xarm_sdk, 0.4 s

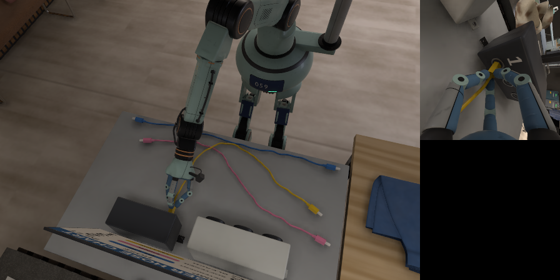R 691 -173 908, 81 -1 -59, 28 -87 40, 9, tips 0 -10 147, 13 9 147, -10 6 148. Base. Camera 966 104 1864, -48 -21 -85, -30 95 -7
arm.set_servo_cartesian([690.7, -172.7, 907.6, 145.6, -44.3, 43.6])
arm.set_gripper_position(51)
arm.move_thumb(0.0, -9.6, 146.7)
arm.move_index(12.8, 8.9, 147.4)
arm.move_middle(-9.9, 6.0, 147.7)
base.move(0.0, 0.0, 0.0)

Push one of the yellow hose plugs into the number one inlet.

arm.set_servo_cartesian([707.6, -171.9, 906.7, 145.8, -44.2, 43.5])
arm.set_gripper_position(0)
arm.move_thumb(0.0, -0.8, 145.1)
arm.move_index(9.1, 1.4, 143.9)
arm.move_middle(3.9, -2.1, 141.4)
base.move(-0.2, 0.0, 0.0)
